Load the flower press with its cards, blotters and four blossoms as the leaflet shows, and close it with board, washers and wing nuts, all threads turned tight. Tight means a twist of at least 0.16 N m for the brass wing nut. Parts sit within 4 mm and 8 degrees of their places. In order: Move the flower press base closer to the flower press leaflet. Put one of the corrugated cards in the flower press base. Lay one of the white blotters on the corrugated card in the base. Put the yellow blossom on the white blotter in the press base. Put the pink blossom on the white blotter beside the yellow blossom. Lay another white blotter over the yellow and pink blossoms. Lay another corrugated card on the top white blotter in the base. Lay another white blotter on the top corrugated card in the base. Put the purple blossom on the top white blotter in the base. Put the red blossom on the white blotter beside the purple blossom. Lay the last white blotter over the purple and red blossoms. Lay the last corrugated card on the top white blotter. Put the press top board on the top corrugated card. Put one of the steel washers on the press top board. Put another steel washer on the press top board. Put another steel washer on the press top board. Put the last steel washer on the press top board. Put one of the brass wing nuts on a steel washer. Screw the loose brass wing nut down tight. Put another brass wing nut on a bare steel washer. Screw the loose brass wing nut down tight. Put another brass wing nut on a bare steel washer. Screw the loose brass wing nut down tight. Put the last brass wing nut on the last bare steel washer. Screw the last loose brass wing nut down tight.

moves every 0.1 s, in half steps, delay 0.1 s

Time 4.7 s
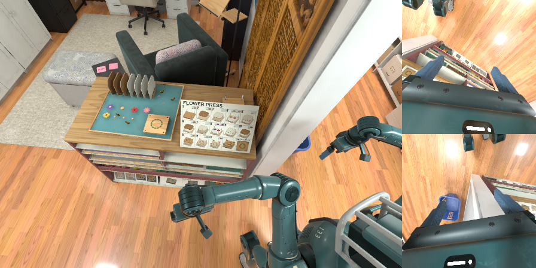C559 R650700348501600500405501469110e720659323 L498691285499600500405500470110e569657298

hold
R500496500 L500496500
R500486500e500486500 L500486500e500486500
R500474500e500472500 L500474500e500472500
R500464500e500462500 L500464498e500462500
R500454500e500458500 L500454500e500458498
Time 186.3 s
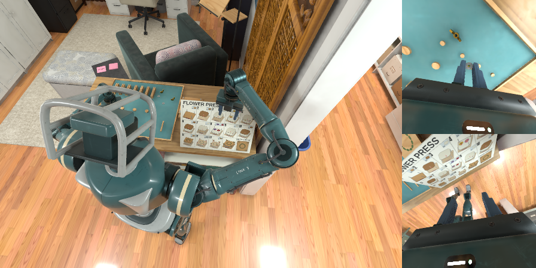C559 R533680386500600500593500464058e565636318 L370755445500600501403500476016e335708379

L415452479
L415452481
L417452481
L417452481
L428460483498502502500
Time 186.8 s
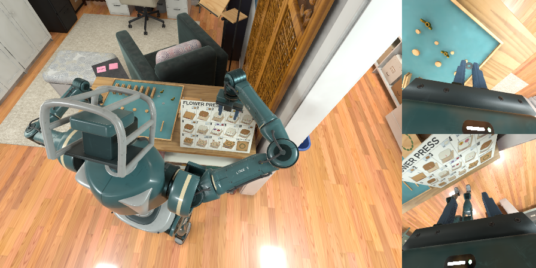C559 R533680386500600500593500464058e565636318 L347742440500600501403500476016e322692369

L444468486
L468482494
L489496498
hold
hold
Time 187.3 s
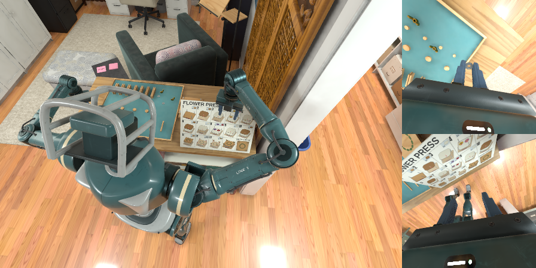C559 R533680386500600500593500464058e565636318 L339737438499600500403499476016e321692366

hold
B497502494
B492506482
B487511470
B482515459
B478518449
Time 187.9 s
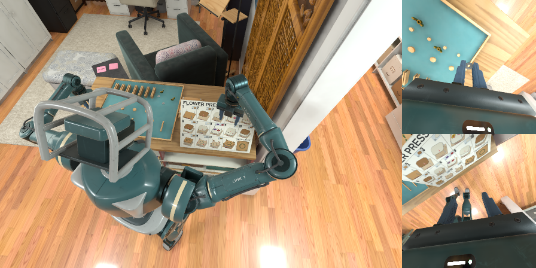C559 R533680374500600500590500457058e560636304 L344737443499600500401499485016e320692373

B475521439
B472524433
B470526430
B470527427
B469527425
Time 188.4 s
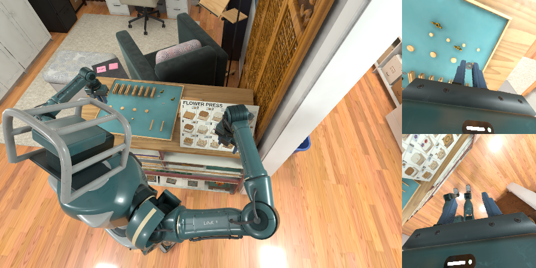C559 R528680339500600500576500435058e536636265 L363737454499600500401499511016e322692393

L500500500500500498500 B470526427
L500500500 B471525431
B474523437
B477520444
B481516453
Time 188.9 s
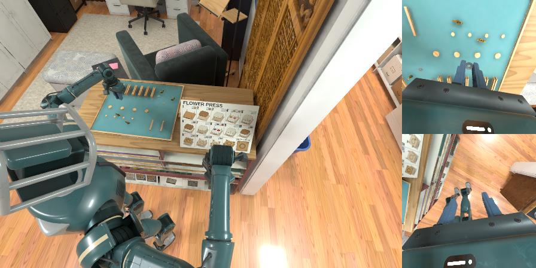C559 R514680307500600500557500418058e502636233 L385738461500600500407500536016e328692412

B485512464
B490508476
B495504488
B501501492
B508501483
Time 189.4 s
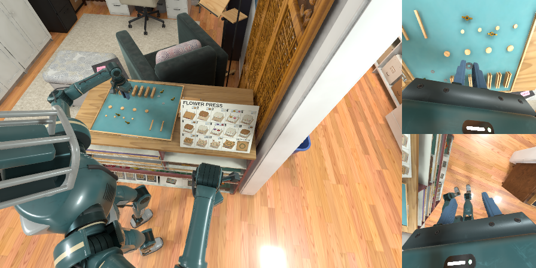C559 R508680297500600500549500413058e490636225 L393737462500600500410500544016e333692418

B516503467
B524505452
B529506441
B531506435
B532505434
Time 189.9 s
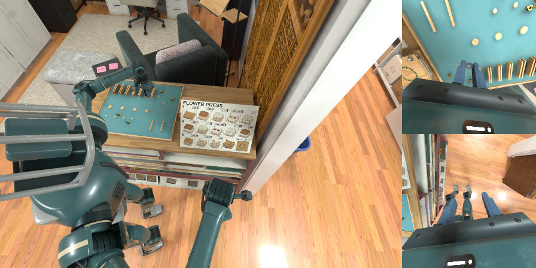C559 R517680283500600500532500405058e485636215 L434738466500600500420500560016e367692434

B530505439
B526504446
B519503459
B512502474
hold
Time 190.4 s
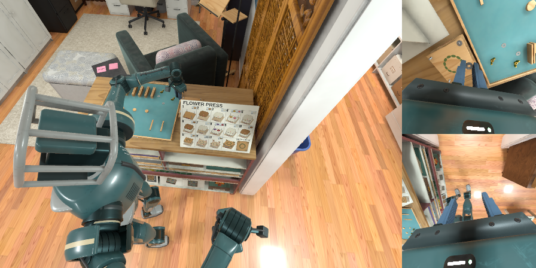C559 R523680267500600500514500401058e479636206 L475738462499600500432500573016e402692444

hold
hold
hold
hold
hold
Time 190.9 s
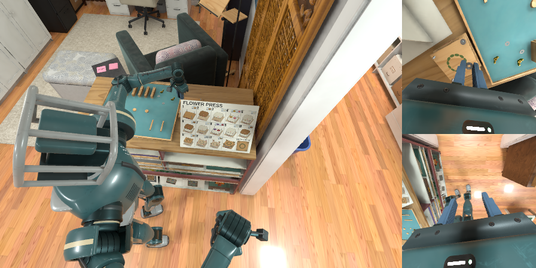C559 R523680267500600500514500401058e479636206 L474738462500600500432500573016e402692443

hold
L506512529496492501500
L511528559494482499500
L513536577496474499500
L513540581502468500500
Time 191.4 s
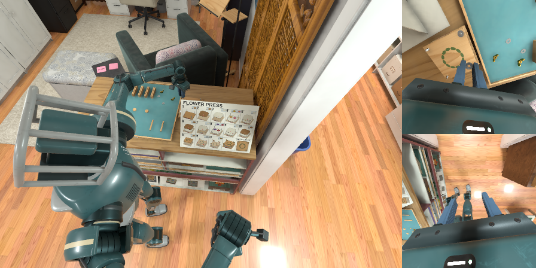C559 R523680267500600500514500401058e479636206 L476744476500600497422502562016e407689445

L512538563506470499500
L509536535506476499500
L503522518
L501506506502496500500
hold
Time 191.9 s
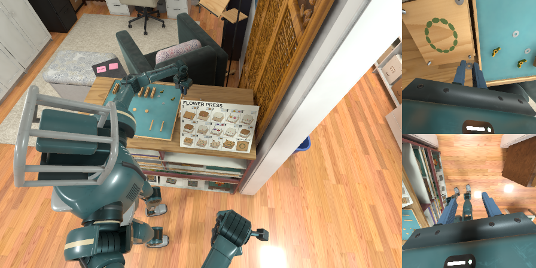C559 R523680267500600500514500401058e479636206 L478750483500600500413500550016e413693444

hold
L497514496
L497526494
L497526493
L497522494
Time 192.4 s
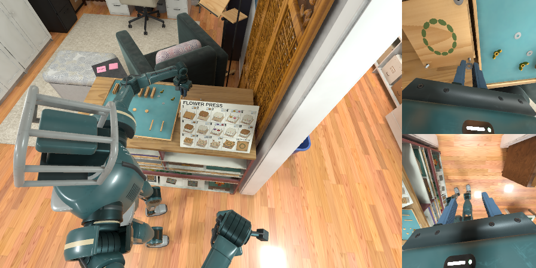C559 R523680267500600500514500401058e479636206 L477754482500600500413500550016e412694444

L498518498
L500514500
L500512500
L500510500
L500506500
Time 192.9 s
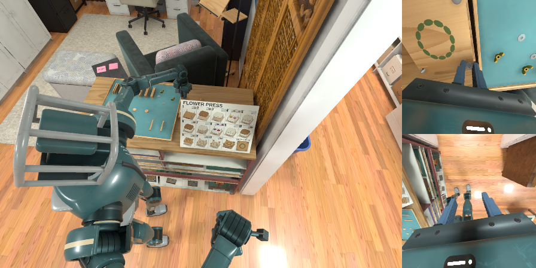C559 R523680267500600500514500401058e479636206 L477758482500600500413500550016e412696443

hold
hold
L500506500
L500512500502500502510
L500508500502500502509
L500502500500500500500
